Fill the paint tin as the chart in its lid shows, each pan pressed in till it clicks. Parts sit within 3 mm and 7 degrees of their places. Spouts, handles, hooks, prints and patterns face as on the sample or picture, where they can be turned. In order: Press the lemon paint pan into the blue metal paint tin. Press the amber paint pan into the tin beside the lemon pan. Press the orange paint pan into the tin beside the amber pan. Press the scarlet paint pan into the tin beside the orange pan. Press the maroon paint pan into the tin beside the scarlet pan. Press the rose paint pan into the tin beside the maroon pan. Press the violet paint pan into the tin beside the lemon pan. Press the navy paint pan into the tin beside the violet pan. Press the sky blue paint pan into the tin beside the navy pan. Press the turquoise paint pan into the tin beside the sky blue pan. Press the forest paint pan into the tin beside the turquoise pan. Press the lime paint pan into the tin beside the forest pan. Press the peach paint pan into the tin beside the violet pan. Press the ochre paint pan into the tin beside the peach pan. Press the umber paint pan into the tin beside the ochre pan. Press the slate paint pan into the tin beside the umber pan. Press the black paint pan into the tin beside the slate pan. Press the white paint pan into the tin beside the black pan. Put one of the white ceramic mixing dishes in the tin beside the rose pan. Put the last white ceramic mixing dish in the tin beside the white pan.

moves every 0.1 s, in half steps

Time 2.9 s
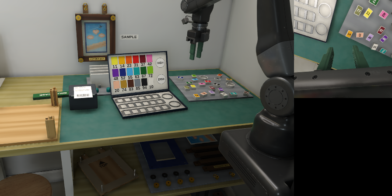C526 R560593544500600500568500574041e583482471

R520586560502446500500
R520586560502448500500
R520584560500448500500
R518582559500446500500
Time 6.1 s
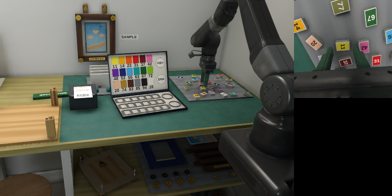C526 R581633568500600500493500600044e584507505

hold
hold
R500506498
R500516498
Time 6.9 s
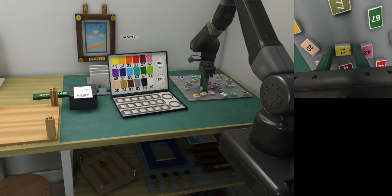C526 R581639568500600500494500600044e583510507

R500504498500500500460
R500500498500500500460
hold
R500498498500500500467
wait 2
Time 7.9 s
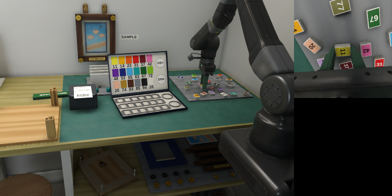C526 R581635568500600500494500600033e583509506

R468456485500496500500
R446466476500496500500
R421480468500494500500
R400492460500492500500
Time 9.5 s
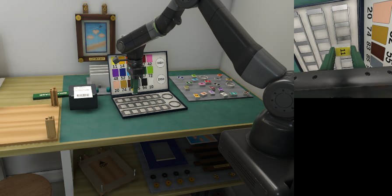C526 R488632533501600500468500595033e537514479

R413518465500494502500
R438516474502494502500
R465508484
R483502492
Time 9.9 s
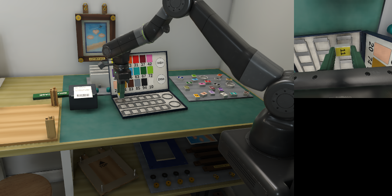C526 R476635528500600501465500594033e529521475

hold
R502500498
hold
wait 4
R504496501
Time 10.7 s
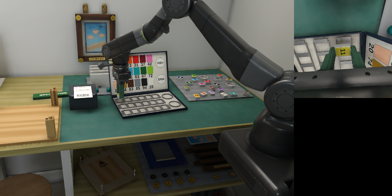C526 R475636528500600500465500594033e529522475

hold
hold
hold
R502500500
R502502502
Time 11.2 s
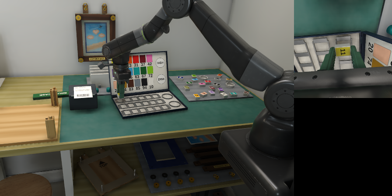C526 R476636528500600500465500594033e529522475

R502506502
R502508502
R502510502
R502512500
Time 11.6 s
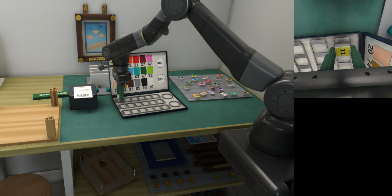C526 R475638529500600500465500594033e528523476

R502512498
R502514498
R502518498
R502522498
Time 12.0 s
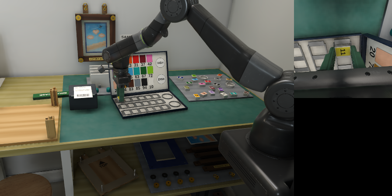C526 R475640529500600501465500594033e528525476

R502530498
R502538498
R502540498
hold
hold
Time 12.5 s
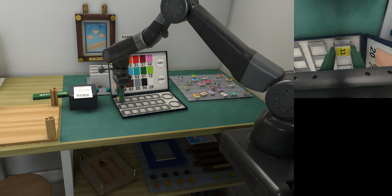C526 R475641529500600501465499594033e527526477

R504518499
R504502499498500500510
R502498498
hold
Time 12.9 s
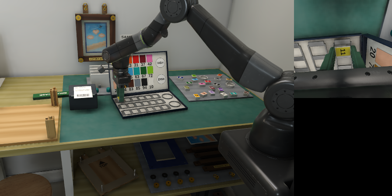C526 R475641529500600500465500594033e528525477

hold
hold
R502490498
R504482499
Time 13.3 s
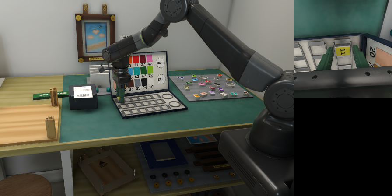C526 R475640529500600500465500594043e528525477

R508468500
R514456501
R534454503500502500500
R556462506
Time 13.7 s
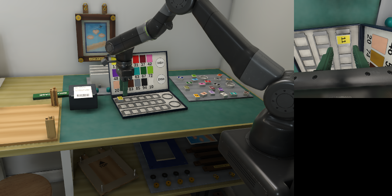C526 R479632529500600500466500594043e532519476

R581476512500502500500
R603490516500504500500
R617498517
R621498518500502500500
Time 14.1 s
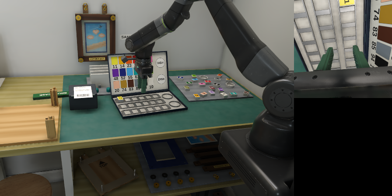C526 R503629533500600500468500595043e543508478

R621498518500504498500
R621498518500504498500
R621500516500504500500
R623500517500504500500
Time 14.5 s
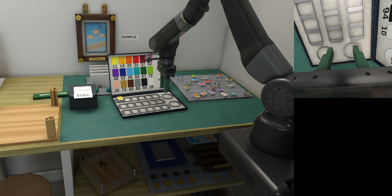C526 R530630537500600500471500596043e555501482

R623500518
R621504518500502498500
R615508517500504498500
R609512516500504500500
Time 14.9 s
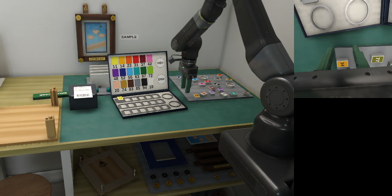C526 R556631542500600500473500596043e568498488

R589512513
R568510509500502498500
R540506505
R518502502
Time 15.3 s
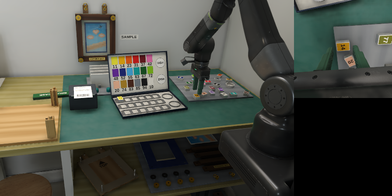C526 R568633544500600500474500597043e575498492

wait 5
R500500498
hold
hold
hold
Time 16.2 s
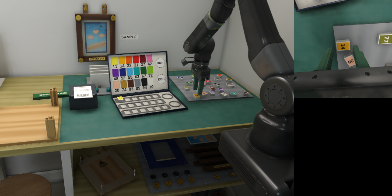C526 R569633544500600500474500597043e576498492

R500508498
R500516498
R500524498
R500524498
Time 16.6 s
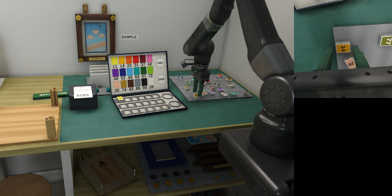C526 R569636543500600500474500597043e575500494

R500520498
R500512500502500500460
R500504500502500500460
R500500498500500500460
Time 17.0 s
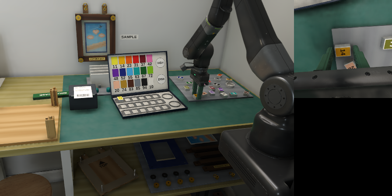C526 R568640544500600500474500597043e574502496

hold
R502500498500500500463
hold
R500498498
R500494498
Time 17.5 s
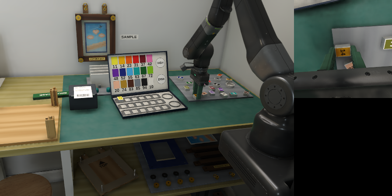C526 R568640544500600500474500597033e574502496

R500486498
R497470497
R488458497
R467458493
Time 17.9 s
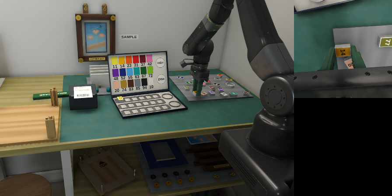C526 R567634543500600500474500597033e574498492

R443466490500498500500
R415480488
R393490485500496502500
R381498482500496502500
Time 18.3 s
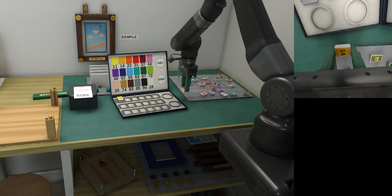C526 R549629541500600500473500596033e566497486

R375500481500496500500
R373500481500496500500
R376498479500496502500
R375502481500494502500
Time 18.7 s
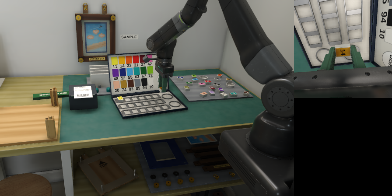C526 R525630537501600500470500595033e552503482

R375508481
R379514482500496502500
R389518482502496502500
R409518486502496502500
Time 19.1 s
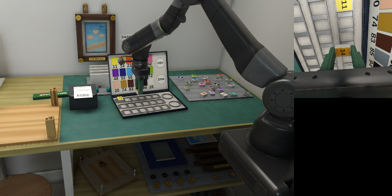C526 R494633533501600500466500594033e538513479

R433516489
R462510494
R484502497
R497498497
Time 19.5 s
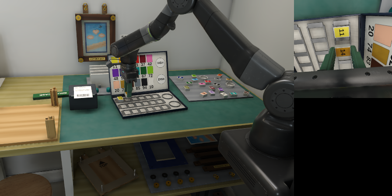C526 R484635532500600500465500594033e533519478

hold
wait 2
R502498500
R502502500
R502506500
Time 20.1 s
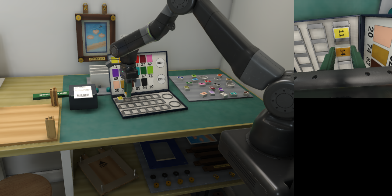C526 R484636532500600500465500594033e533519478

R500510498
R500514498
R502514498
R502512500
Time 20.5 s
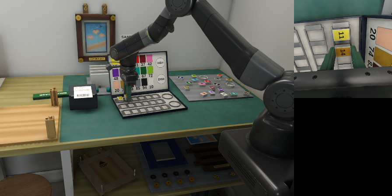C526 R483639532500600500465500594033e532521479

R502514498
R502520498
R502530498
R502532498
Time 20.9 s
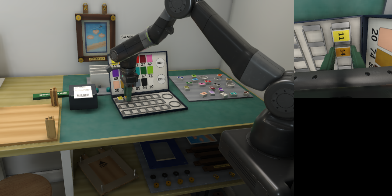C526 R484641532500600500465500594033e531523479

R502538498
hold
hold
R502520498
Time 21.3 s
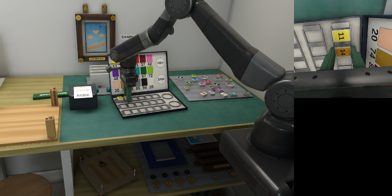C526 R484641532500600500465500594033e531523479

R502504498500498500510
R502500498
hold
hold
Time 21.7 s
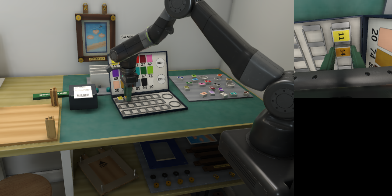C526 R484641532500600500465500594036e531522479

hold
R502498498500500500500
R502494498
R502490498
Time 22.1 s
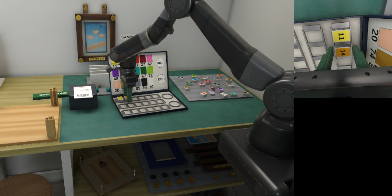C526 R484641532500600500465500594043e531522479

R502482500
R506462501
R514440503500502500500
R535422510500506500500
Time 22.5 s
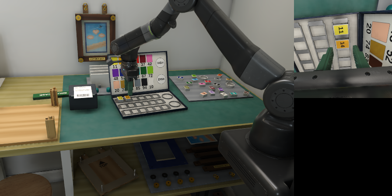C526 R486631532500600500466500594043e534517478

R559416519500510500500
R585420531500516500500
R606434539500520500500
R617458548500522500500
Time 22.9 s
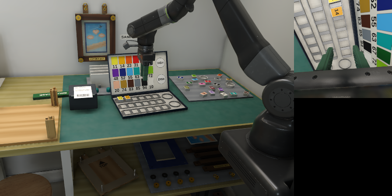C526 R505615540500600500479500598043e548504478

R620480553500522500500
R619492555500522500500
R619496556500524500500
R618498560500524500500
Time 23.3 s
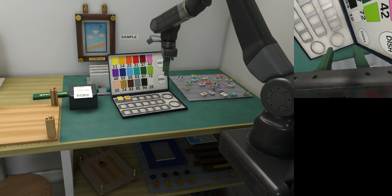C526 R528614551499600500494500600043e561499484

R615498564500522498500
R614498568500522498500
R612500569500522500500
R611500571500522500500
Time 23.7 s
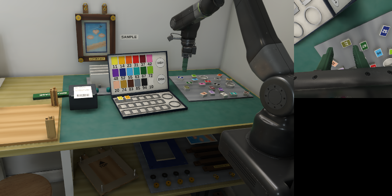C526 R556614568499600500513500599043e573500494

R609498573500524498500
R606498576500524498500
R604500576502522500500
R603502580502522500500
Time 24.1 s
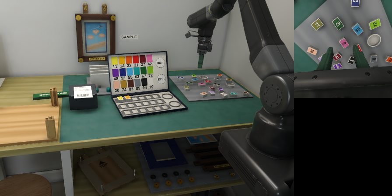C526 R580614585499600500531500595043e584506504

R601506581500524498500
R601522583500524498500
R598538585502522500500
R592554584502522500500
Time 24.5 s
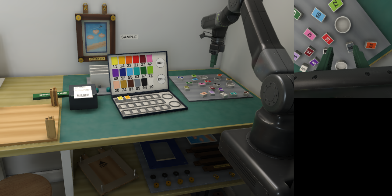C526 R599619602500600500545500589043e595521518

R585562580500520500500
R568558566500516498500
R549548547502512498500
R529528527502508500500
